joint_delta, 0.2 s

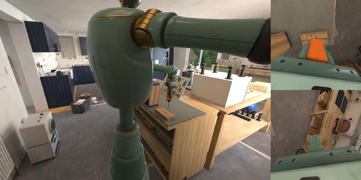R joints 53 71 -42 81 73 -97 -2, 491 -640 1329, 35 -50 -79, 47 -64 61, 0. L joints 54 16 -78 78 87 -100 70, 439 68 1073, 1 0 -100, -36 -93 0, 42. Torso joints 624. Base. Camera -235 -637 1431, 41 85 -32, 90 -43 -1

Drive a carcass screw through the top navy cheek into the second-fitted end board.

L501499500500503497502490
